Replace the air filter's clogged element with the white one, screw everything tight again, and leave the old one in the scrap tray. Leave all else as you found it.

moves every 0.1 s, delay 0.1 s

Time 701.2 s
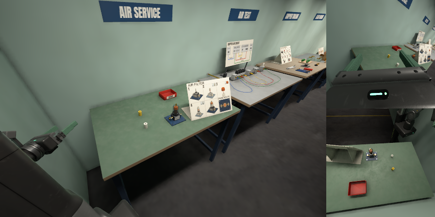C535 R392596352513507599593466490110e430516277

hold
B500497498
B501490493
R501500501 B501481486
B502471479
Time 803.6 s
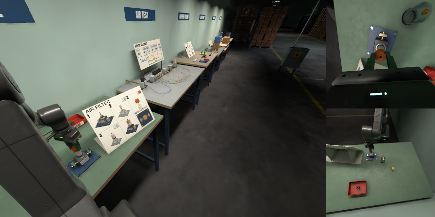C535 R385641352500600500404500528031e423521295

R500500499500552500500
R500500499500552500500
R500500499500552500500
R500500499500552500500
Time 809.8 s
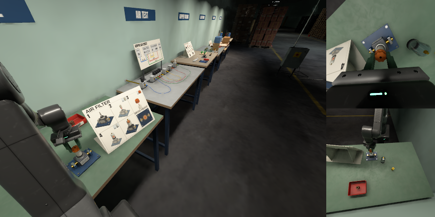C535 R385641352500600500408500461031e423521294

R500500499500552500500
R500500499500552500500
R500500499500552500500
R500500499500552500500
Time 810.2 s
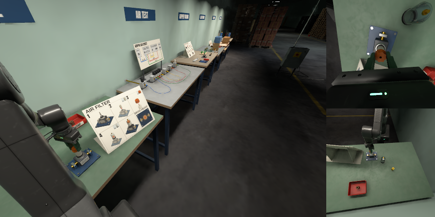C535 R385641352500600500404500528031e423521294

R500500499500552500500
R500500499500552500500
R500500499500552500500
R500500499500552500500
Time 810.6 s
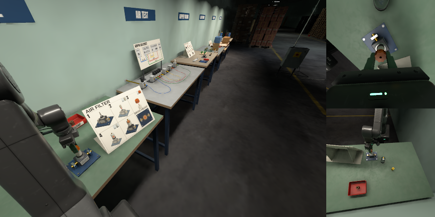C535 R385641352500600500461500592031e423521294

R500500499500549500515
R500500499500530500512
R500500499500511500500
hold
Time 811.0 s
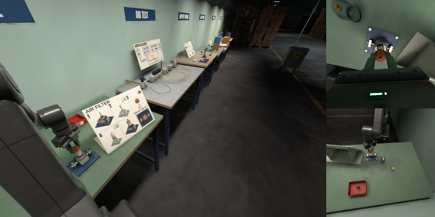C535 R385641352500600500516500599043e423521294

R501499499500496500500
R501499499500476500500
R501499500500456500500
R501499500500447500500
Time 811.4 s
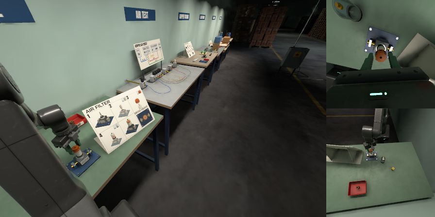C535 R385641352500600500502500600043e423521294

R501499499500445500500
R500499499500444500500
R500500499500444500500
R501500499500445500500
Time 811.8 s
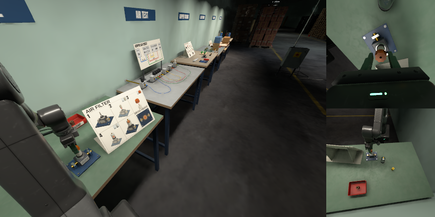C535 R385641352500600500421500562043e423521294

R501499499500445500500
R501499499500445500500
R501500499500444500500
R501500499500444500500
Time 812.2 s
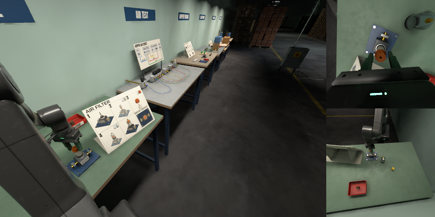C535 R385641352500600500401500484043e423521294

R500499500500445500500
R500499500500445500500
R501499499500445500500
R501500499500445500500
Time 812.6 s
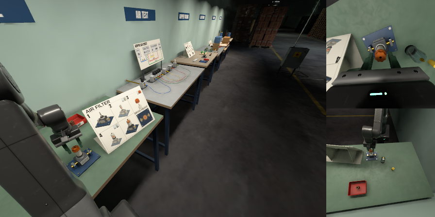C535 R385641352500600500446500416043e423521294

R501500499500445500500
R500499500500444500500
R500499499500444500500
R501499499500445500500
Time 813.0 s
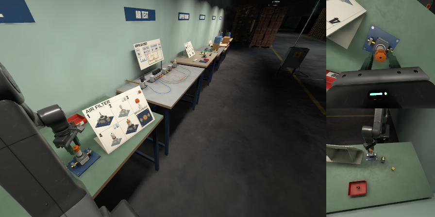C535 R385641352500600500516500401043e423521295

R501500499500445500500
R501499500501445500500
R500499500501445500500
R500499499500445500500
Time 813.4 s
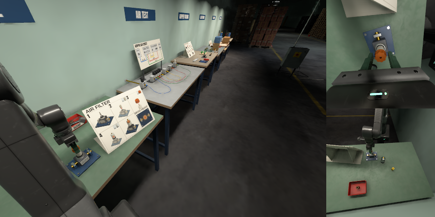C535 R385641352500600501589500454043e423521294

R501500499500444500500
R501500499500444500500
R501499499500448500460
R500499499500464500460
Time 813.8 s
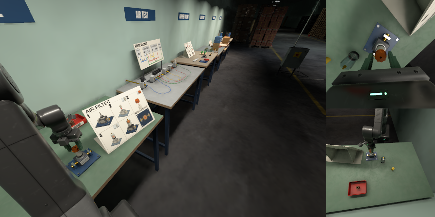C535 R385641352500600501597500526043e423521294

R501499499500481500460
hold
hold
R500500500500500500490
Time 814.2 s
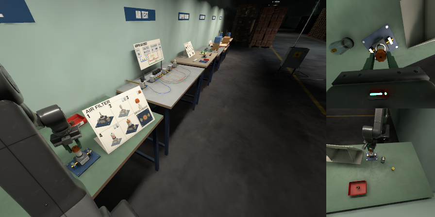C535 R385641352500600501581500558032e423521294

R500500500500500500490
R500500500500500501490
hold
R500500500500500500500
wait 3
R500500500500523500500
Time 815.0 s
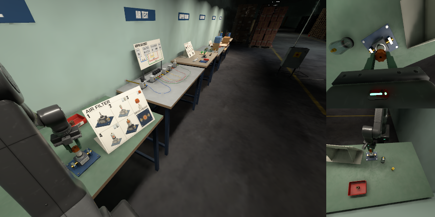C535 R385641352500600500581500558031e423521294

R500500500500546500500
R500500500500554500500
R500500500501554500500
R500500500501555500500
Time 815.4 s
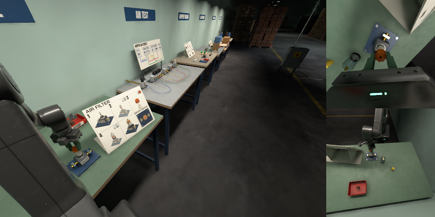C535 R385641352500600500599500489031e423521294

R501500500500555500500
R501500500500554500500
R501500500500554500500
R501500499500555500500
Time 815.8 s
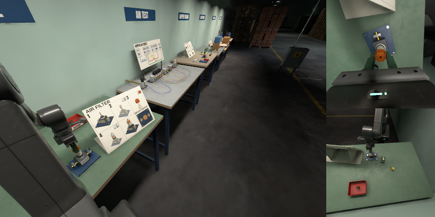C535 R385641352500600500560500420031e423521295

R501500499500555500500
R501500499500554500500
R501500499500554500500
R501500499500554500500
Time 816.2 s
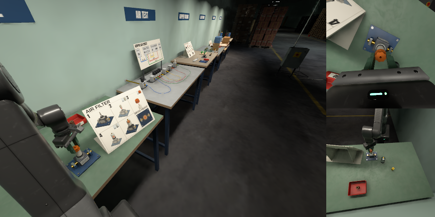C535 R385641352500600500482500402031e423521294

R501500499500554500500
R501500499500554500500
R501500499500554500500
R501500499500555500500
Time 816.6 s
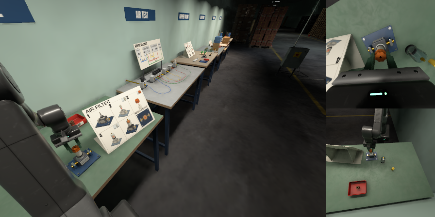C535 R385641352500600500416500446031e423521295

R501500499500555500500
R501500498500554500500
R501500498500554500500
R500500498500554500500
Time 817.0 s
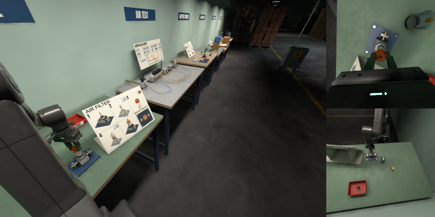C535 R385642352500600500401500514031e423521294

R500500499500554500500
R500500499500554500500
R500500499500551500514
R500500499500532500512
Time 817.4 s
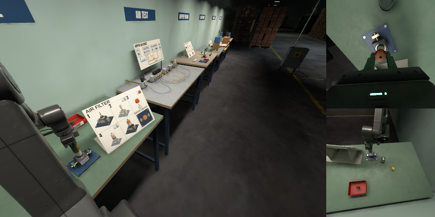C535 R385642352500600500442500582031e423521295

hold
hold
R500500499500500500500
hold
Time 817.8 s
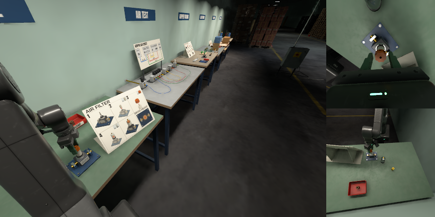C535 R385642352500600500458500591044e423521295

R501499499500496501500
R501499499500477501500
R501499499500456500500
R500499499500447500500
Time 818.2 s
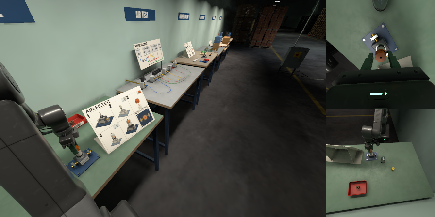C535 R385642352499600500438500579043e423521295

R500499499500445500500
R501499500500444500500
R501500500500444500500
R501500499500445500500
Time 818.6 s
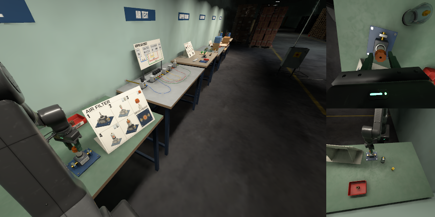C535 R385641352500600499400500507043e423521295

R500499499500445500500
R500499499500445500500
R501500499500445500500
R501500499500444500500
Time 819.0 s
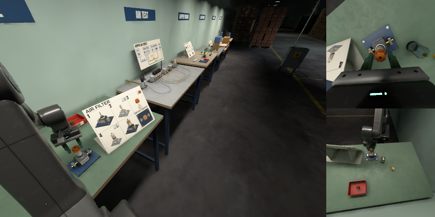C535 R385642352501600499435500424043e423522295

R501499500500444500500
R500499500500445500500
R501499499500445501500
R501499499500445501500
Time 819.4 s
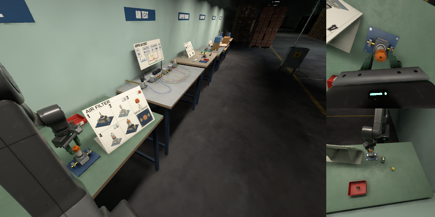C535 R385642352501600500502500400043e423522295

R501499499500445500500
R500500499500445500500
R500500499500445500500
R501499500501444500500
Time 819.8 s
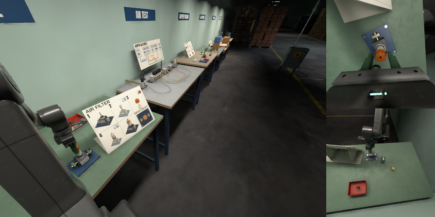C535 R385642352501600500582499442043e423521295

R501499500500444500500
R501499499500445500500
R500500499500448500460
R500499499500461501460
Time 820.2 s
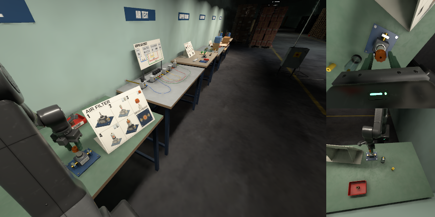C535 R385642352501600500599499511043e423521294

R501499499500476501460
R501499499500489500500
hold
R500500500500500500490
